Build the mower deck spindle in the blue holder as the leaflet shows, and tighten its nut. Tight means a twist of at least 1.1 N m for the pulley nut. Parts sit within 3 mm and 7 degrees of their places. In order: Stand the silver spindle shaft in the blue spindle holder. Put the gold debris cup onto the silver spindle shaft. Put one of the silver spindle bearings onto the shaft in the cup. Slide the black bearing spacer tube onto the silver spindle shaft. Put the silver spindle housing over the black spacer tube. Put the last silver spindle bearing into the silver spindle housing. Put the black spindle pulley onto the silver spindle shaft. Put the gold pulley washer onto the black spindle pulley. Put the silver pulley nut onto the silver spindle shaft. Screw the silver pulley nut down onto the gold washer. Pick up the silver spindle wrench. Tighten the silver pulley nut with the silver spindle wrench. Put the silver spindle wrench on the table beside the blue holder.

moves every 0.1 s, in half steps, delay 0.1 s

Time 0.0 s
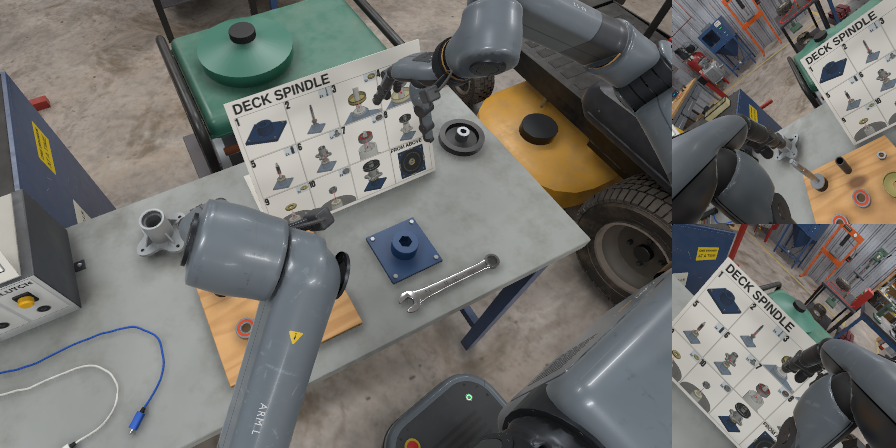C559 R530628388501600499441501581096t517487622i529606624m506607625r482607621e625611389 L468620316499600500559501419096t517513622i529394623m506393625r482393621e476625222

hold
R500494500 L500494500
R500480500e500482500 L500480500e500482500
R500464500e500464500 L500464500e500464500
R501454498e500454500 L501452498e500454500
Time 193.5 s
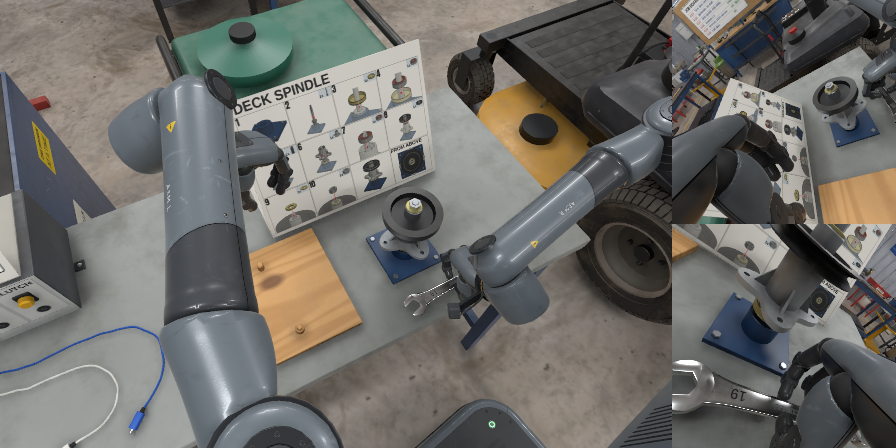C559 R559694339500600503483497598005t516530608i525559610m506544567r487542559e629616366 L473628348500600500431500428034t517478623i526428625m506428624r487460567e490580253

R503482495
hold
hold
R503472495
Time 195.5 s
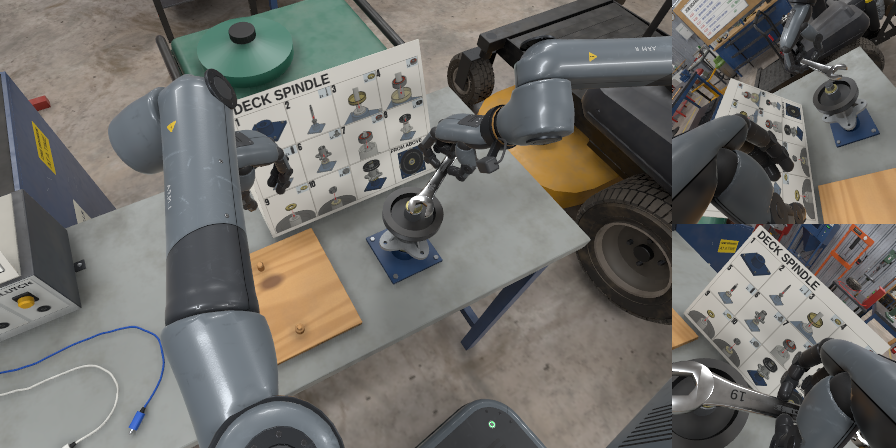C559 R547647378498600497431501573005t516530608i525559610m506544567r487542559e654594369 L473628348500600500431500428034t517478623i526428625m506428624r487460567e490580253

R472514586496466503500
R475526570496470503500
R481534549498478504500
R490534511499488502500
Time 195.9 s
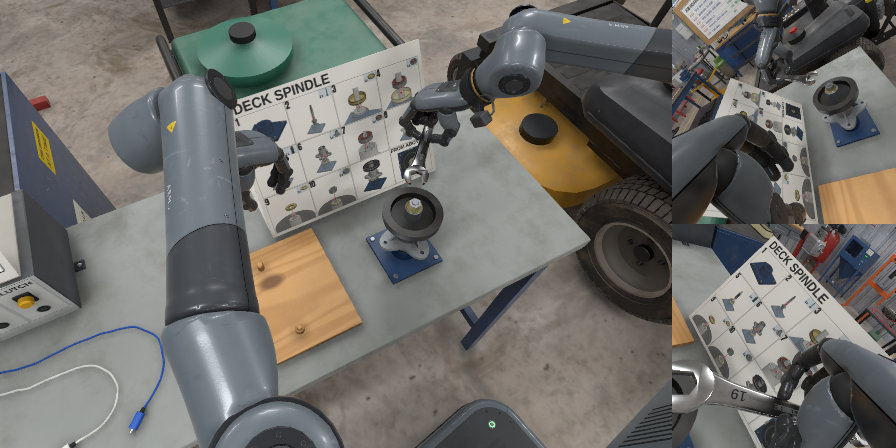C559 R542650394498600494417502556005t516530608i525559610m506544567r487542559e651599369 L473628348500600500431500428034t517478623i526428625m506428624r487460567e490580253

R498528481
R501516480
R500504491502500501500
R501500498
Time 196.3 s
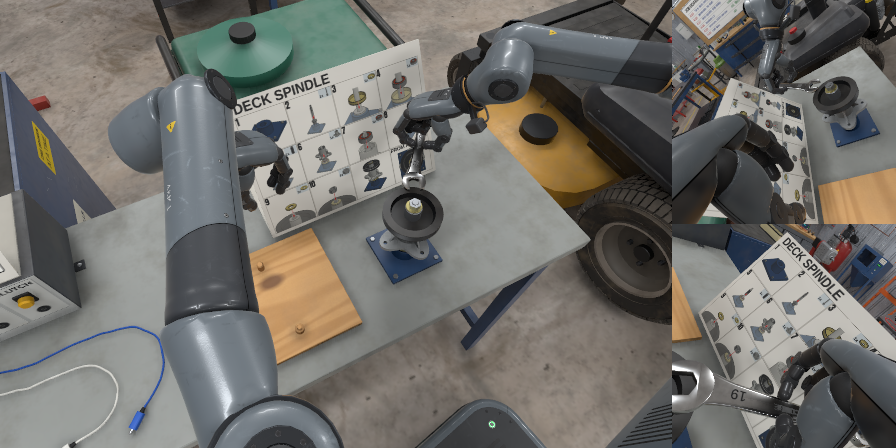C559 R540655394497600493414501551005t516530608i525559610m506544567r487542559e650603369 L473628348500600500431500428034t517478623i526428625m506428624r487460567e490580253

hold
R501500498
R500502491
R501504483500502500500
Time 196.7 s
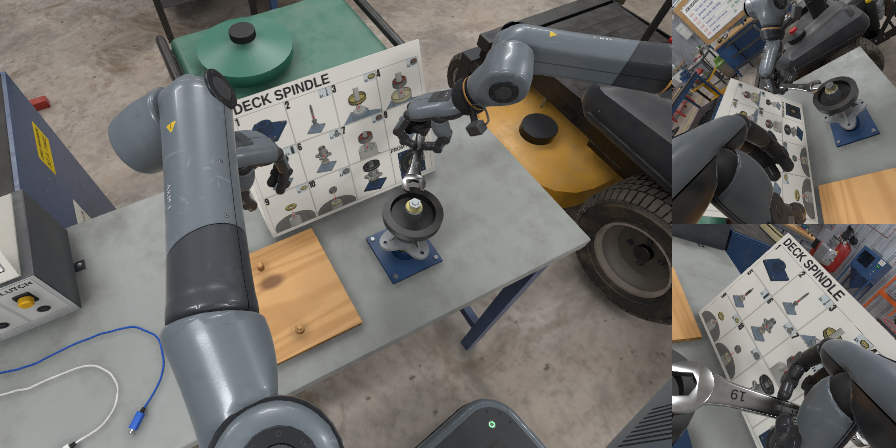C559 R540656394497600494414501551005t516530608i525559610m506544567r487542559e650603369 L473628348500600499431500428034t517478623i526428625m506428624r487460567e490580253

R501502479
R502500481
R501500483498500499500t503505498i500495497m500500501r500500501
R500500482
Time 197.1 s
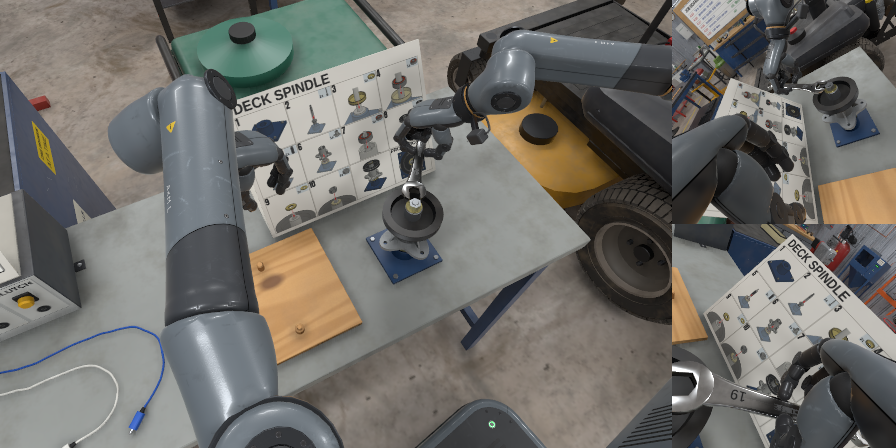C559 R541657390497600494415501552005t516530608i525559610m506544567r487542559e651602369 L473628348500600500431500428034t517478623i526428625m506428624r487460567e490580253

R499500479
R501498480
R501498483
R501500485
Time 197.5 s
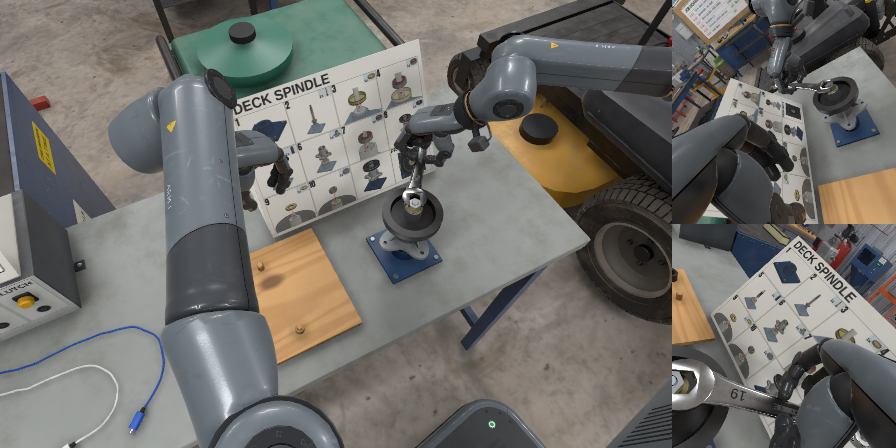C559 R541657386498600493415501552005t517530608i525559610m506544568r487542560e651602369 L473628348500600500431500428034t517478623i526428625m506428624r487460567e490580253

hold
hold
hold
hold
R499498497
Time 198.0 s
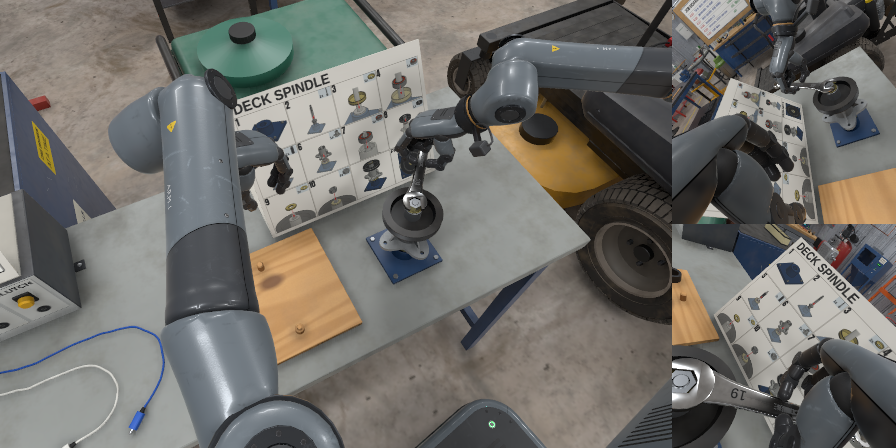C559 R541657384498600493415501552005t517530608i525559610m506544568r487542560e651602369 L473628348500600500431500428034t517478623i526428625m506428624r487460567e490580253

R499496497
R499496497
R499498497
hold
hold
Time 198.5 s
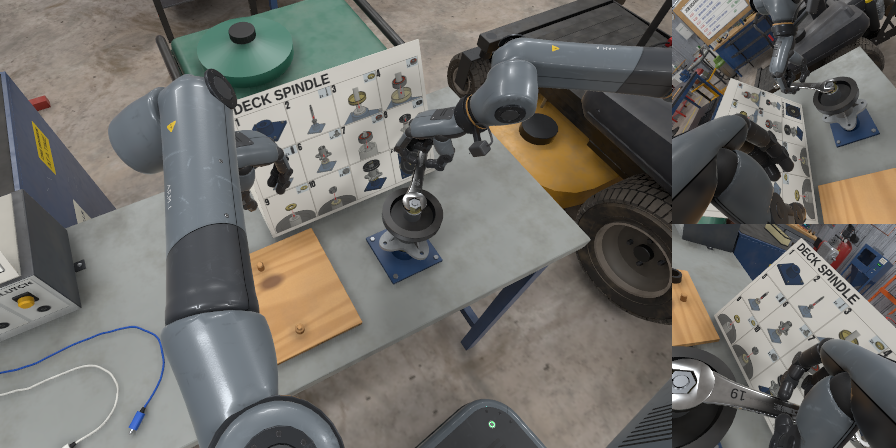C559 R540657384498600493415501552005t517530608i525559610m506544568r487542560e651602369 L473628348500600500431500428034t517478623i526428625m506428624r487460567e490580253

R506498496500508504500
R513498495501516507500
R518498495504520506500
R518500495504520506500
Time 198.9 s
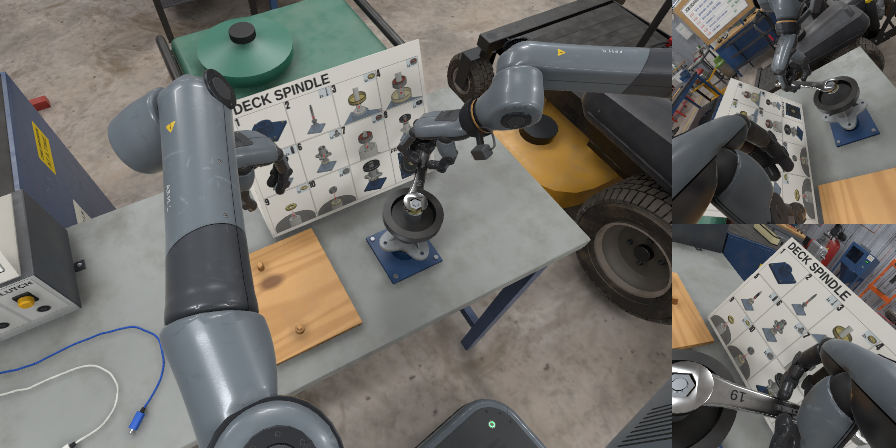C559 R542657384494600494419498559005t516530608i525560610m506544568r487542560e653601369 L473628348500600500431500428034t517478623i526428625m506428624r487460567e490580253

R517500493504518506500
R518500491502518505500
R518500491502518505500
R518500491502516505500
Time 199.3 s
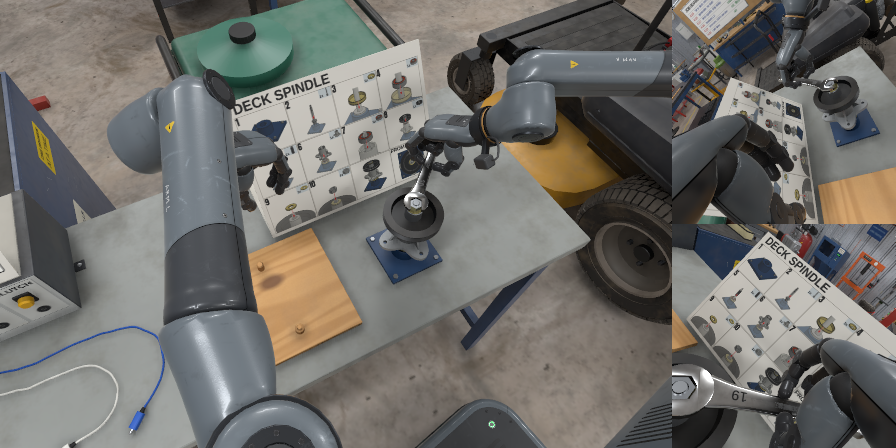C559 R545657383488599498428493569005t517532607i525561610m506544568r487542560e657600369 L473628348500600499431500428034t517478623i526428625m506428624r487460567e490580253

R515500492503510504500
hold
R507500495500502500500t501502499i499491495
R508500497 L504498500
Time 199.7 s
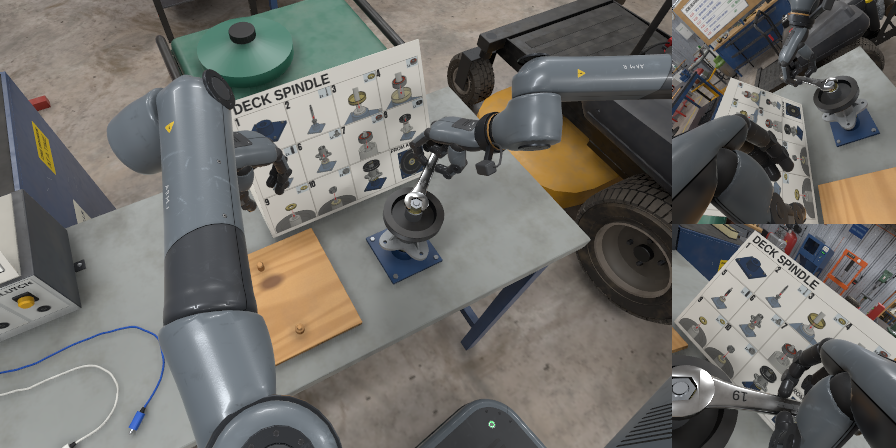C559 R546657382485599500433490574005t517532607i525562611m506544568r487542560e659599368 L473628348500600499431500428034t517478623i526428625m506428624r487460567e490580253

hold
R507500495 L502496496
R512500493502508501500
R519500489501514503500 L504498497
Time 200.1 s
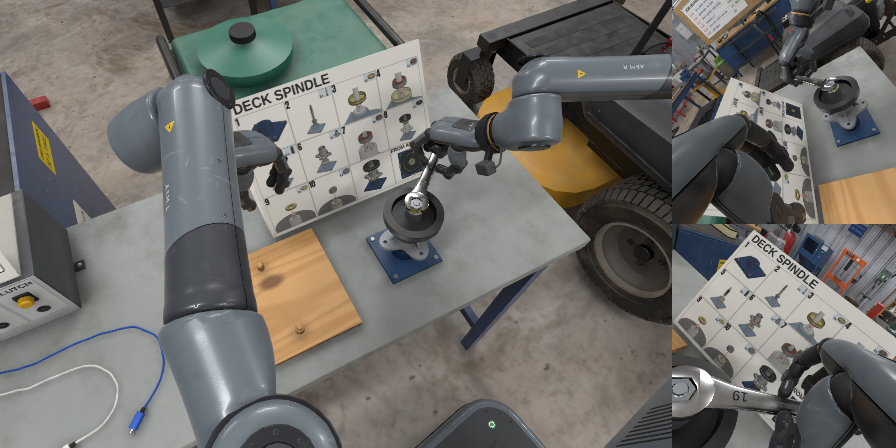C559 R546657382485599501435489575005t517532607i525563611m506544568r487542560e659599368 L473628348500600499431500428034t517478623i526428625m506428624r487460567e490580253

R521500488503518504500
R520500485503518504500
R517500488t501501500
R512500493500504500500t500502499i499490496
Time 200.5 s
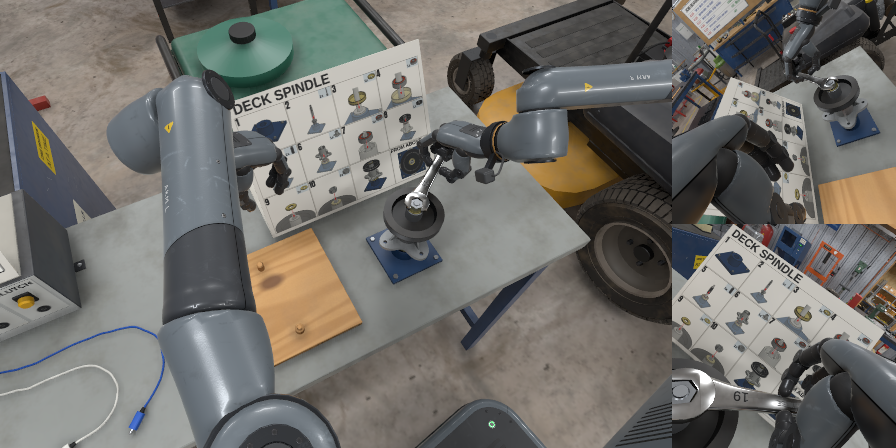C559 R548657381483598504444487582005t518533607i525564611m506544568r487542560e660599368 L473628348501600499431500428034t517478623i526428625m506428624r487460567e490580253

hold
hold
R515500492500506500500
R519502487500514500500
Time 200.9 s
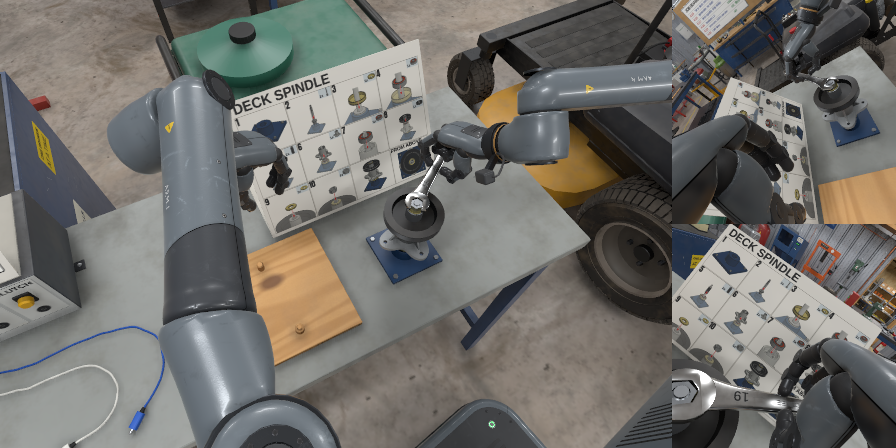C559 R549657380482598504445486582004t517534606i526565612m506544568r487542560e660599368 L473628348501600499431500428034t517478623i526428625m506428624r487460567e490580253

R523502484501518498500
R521500484501518498500
R519502487
hold
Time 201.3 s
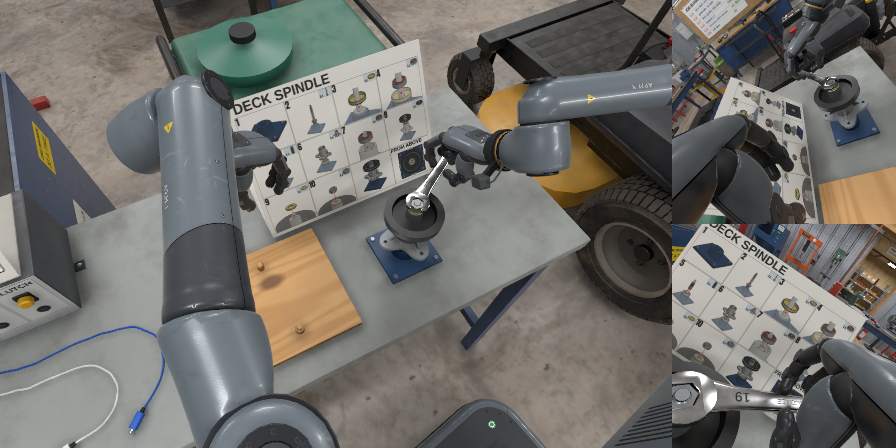C559 R550657379483598507455486588005t517535606i526567613m506544568r487542560e658599368 L473628348501600499431500428034t517478623i526428625m506428624r487460567e490580253

hold
hold
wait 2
R516502490498506499500
R517502488498508499500
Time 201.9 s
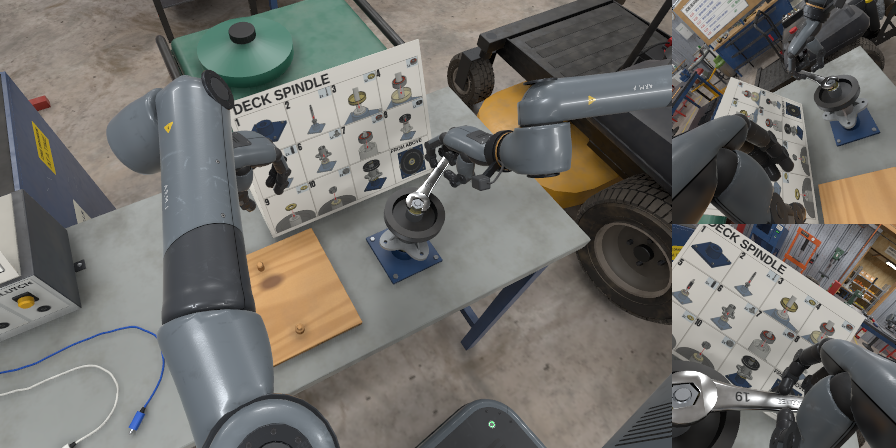C559 R551657379483598507456486589005t517535606i526567613m506544568r487542560e658599368 L473628348501600499431500428034t517478623i526428625m506428624r487460567e490580253

R516502490499506497500
hold
hold
hold
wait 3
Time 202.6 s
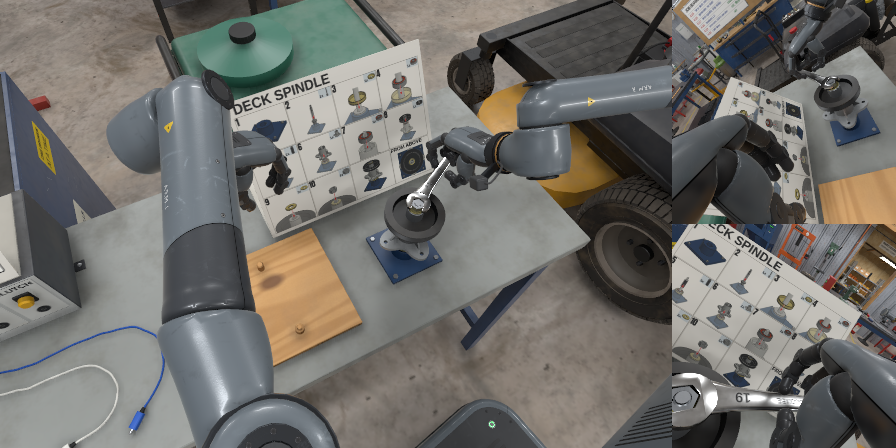C559 R551657378483598507459486590005t517535606i526568614m506544568r487542560e658599369 L473628348501600499431500428034t517478623i526428625m506428624r487460567e490580253

hold
hold
hold
hold
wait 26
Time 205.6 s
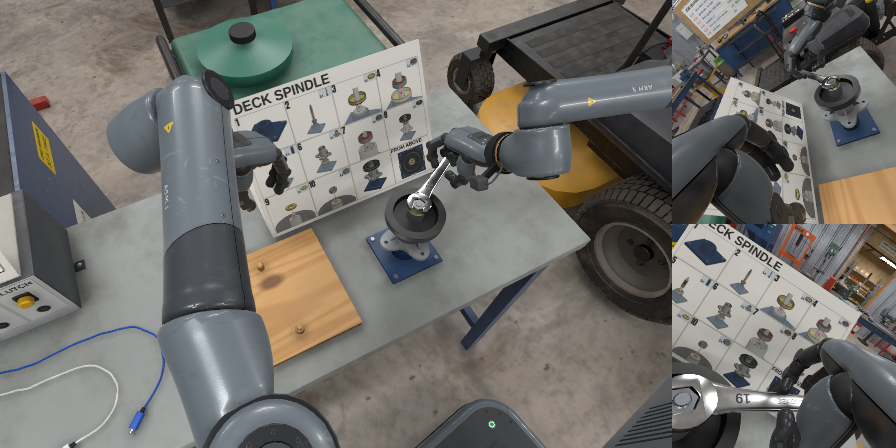C559 R551657378483598507459486590005t517535606i526568613m506544568r487542560e658599369 L473628348501600499431500428034t517478623i526428625m506428624r487460567e490580253

hold
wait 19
R513504495505498503500
R511504496508494506500
R506504501506488505500
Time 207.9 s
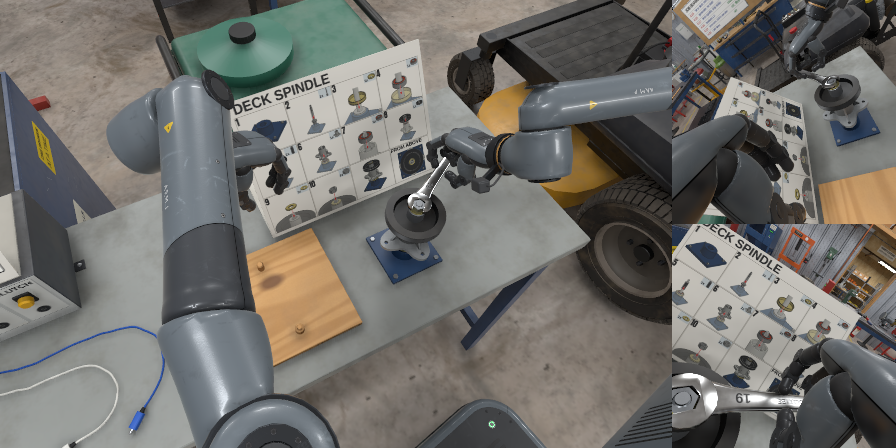C559 R551657378481598510458483589004t517535606i526567613m506544568r487542560e658599368 L473628348501600499431500428034t517478623i526428625m506428624r487460567e490580253

R503502504502484501500
R497502505499482497500
R495500506495482496500
R492498507493482492500i499491495
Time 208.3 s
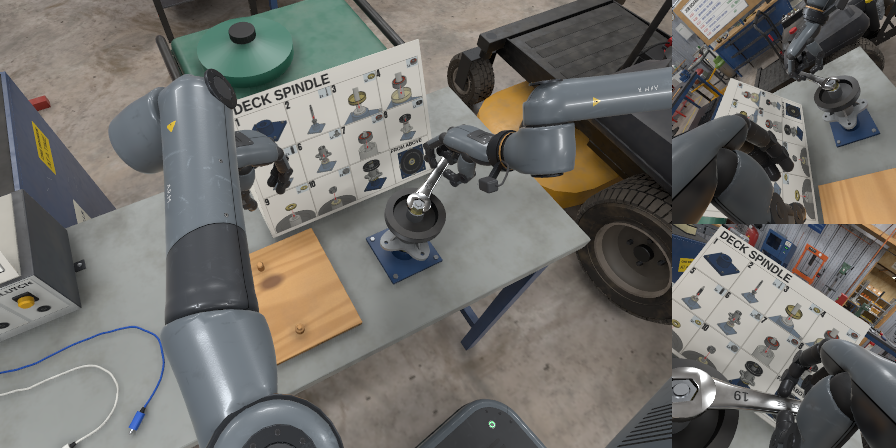C559 R550657380480598508447482583004t517533607i525563612m506544568r487542560e661599368 L473628348500600500431500428034t517478623i526428625m506428624r487460567e490580253

R489498508494482490500t501503499
R490498506493484488500
R488498506493486488500 L499500497
R492498503
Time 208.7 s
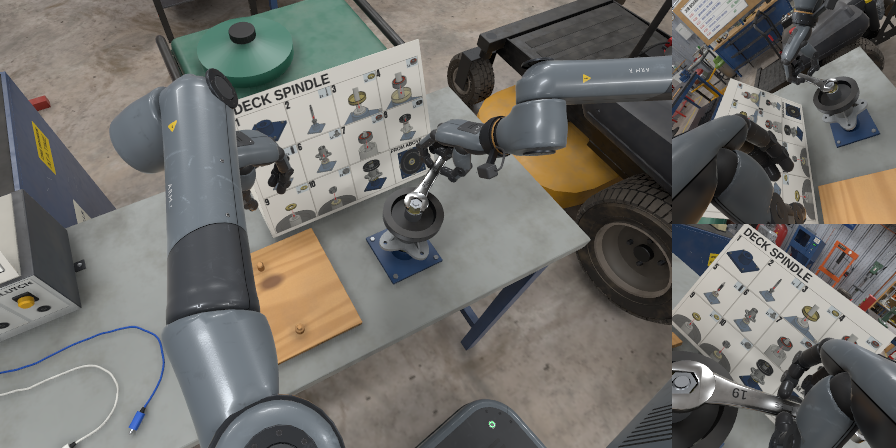C559 R548657381487599500436492577005t517531607i525561611m506544568r487542560e659599368 L474628348500600500431500428034t517478623i526428625m506428624r487460567e490580253

R497498501499498497500
R501496498 L503498499
Rt501506497m500500499r500500499
Rt501507497m500501498
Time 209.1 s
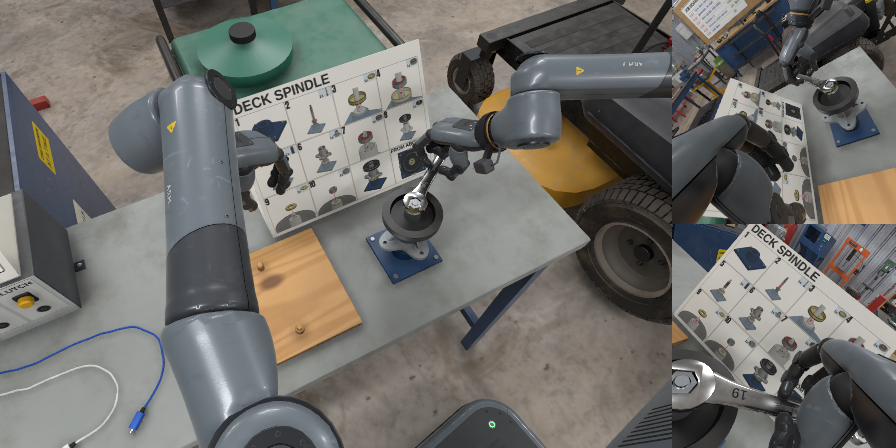C559 R547657381490599498434495575005t517531608i525561611m506544568r487542560e657599369 L474628348500600500431500428034t517478623i526428625m506428624r487460567e490580253

Rt501508496i499493497r500501498
R501500507m500501498r500501498
R507500519
R509498528
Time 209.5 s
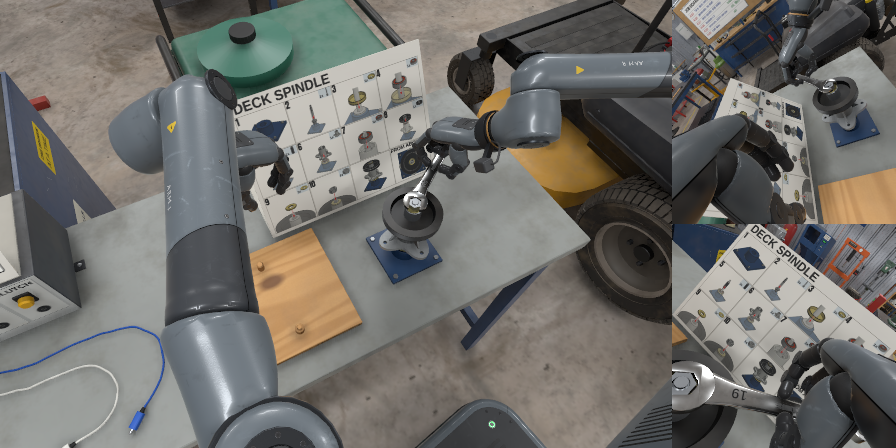C559 R548657383490599498434494575005t516532607i525561611m506545565r486543558e658599368 L473628348500600500431500428034t517478623i526428625m506428624r487460567e490580253

R510498531
R511490528500502500500
R513476519500506500500
R515462487500512500500m500500499r500500499
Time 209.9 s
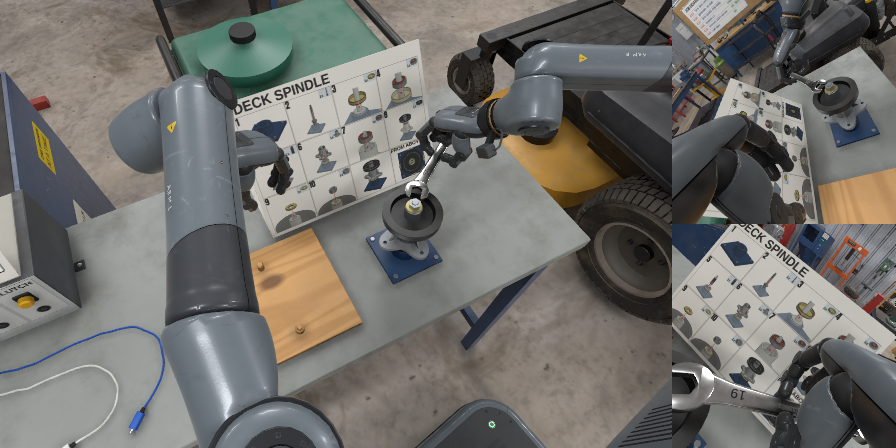C559 R550656389490599498435495576005t516532607i525561611m506545565r486543558e659598368 L474628348500600500431500428034t517478623i526428625m506428624r487460567e490580253

R515454441500520500500
R515462408500528500500
R516482392499532497500
R518496389499534497500
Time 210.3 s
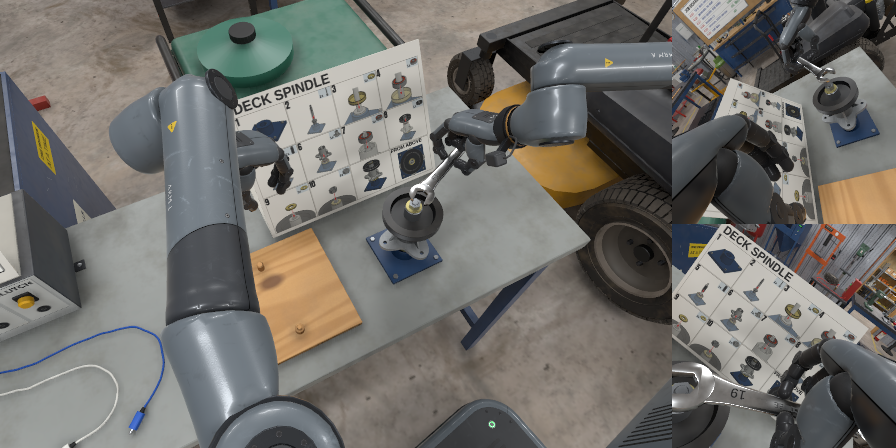C559 R553648375489599500449495586005t516532607i525561611m506545564r486542557e660594368 L474628348500600500431500428034t517478623i526428625m506428624r487460567e490580253

R518500389499534497500
R517510391499534497500 L499500502
R517524395499532497500
R514548409498528499500
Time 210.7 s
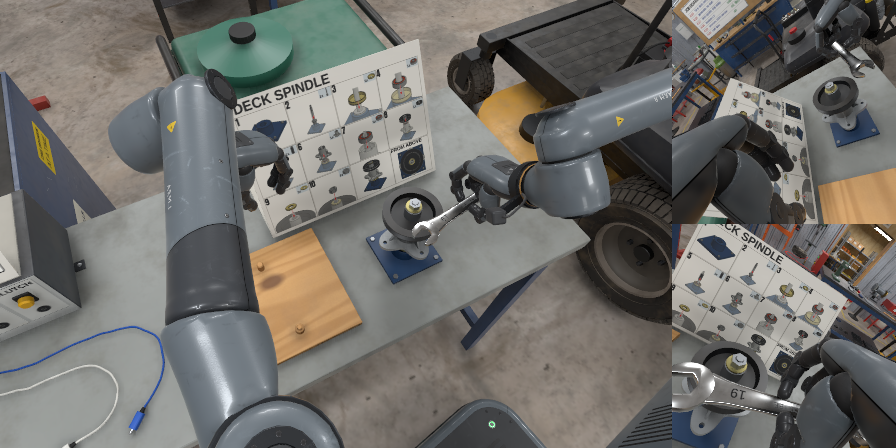C559 R557650349491600502475496597005t516532607i525561611m506545564r486542557e644595370 L473628348500600500431500428034t517478623i526428625m506428624r487460567e490580253

R510574432498522499500
R506590454499514497500
R505592476
R503590490500502500500
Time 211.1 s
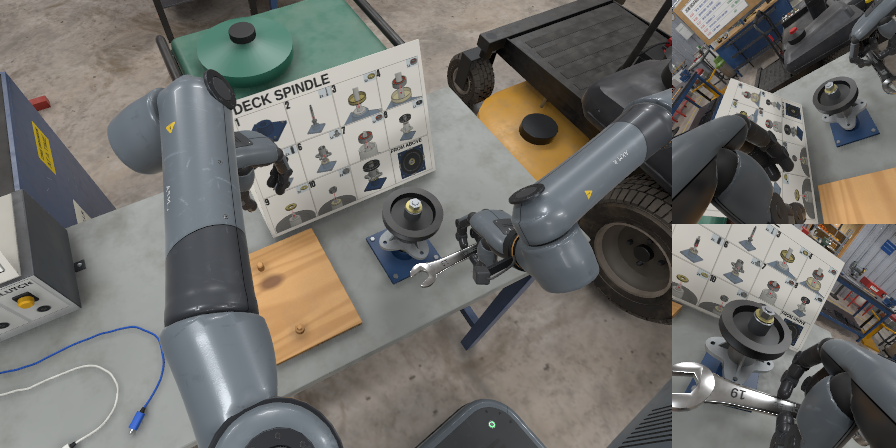C559 R559668338492600503486496599005t516532607i525561611m506545564r486542557e633606368 L473628348500600500431500428034t517478623i526428625m506428624r487460567e490580253

R501588498
R500584500
R499578502
R498566504
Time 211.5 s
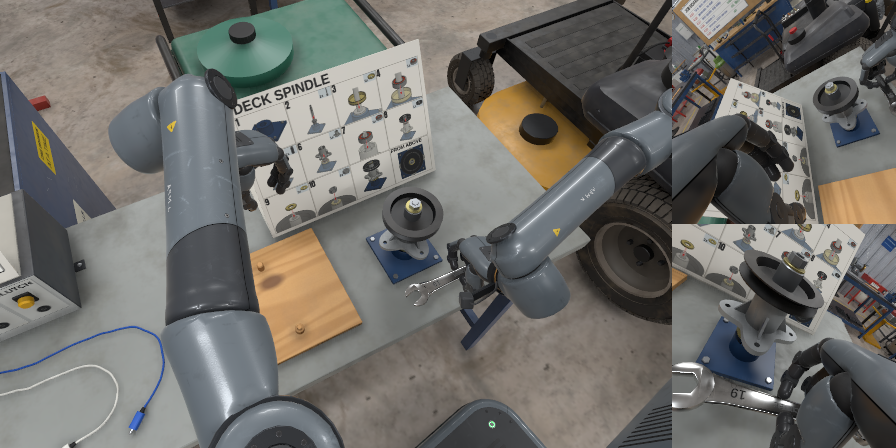C559 R559685338492600503487496599005t516532607i525561611m506545564r486542557e632613367 L473628348500600500431500428034t517478623i526428625m506428624r487460567e490580253

R498552504
R497538505
R500530504
R499524502
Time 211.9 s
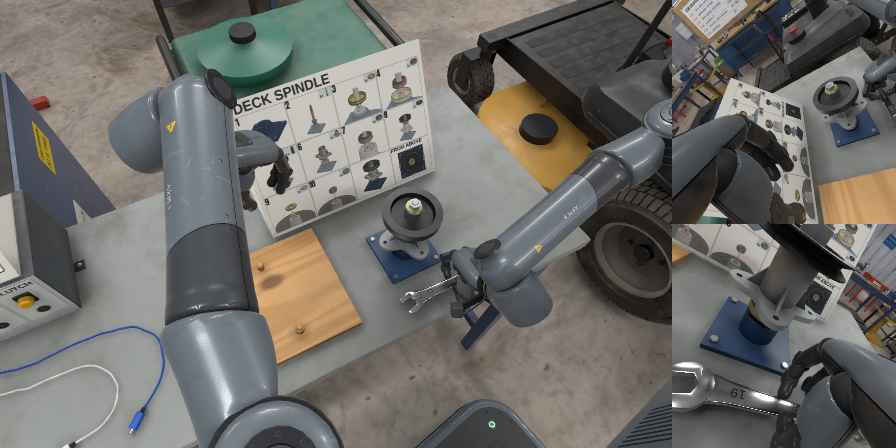C559 R558697339492600503487496599005t516532607i525561611m506545564r486542557e630618366 L473628348500600500431500428034t517478623i526428625m506428624r487460567e490580253

R500518500
R501512498
hold
hold
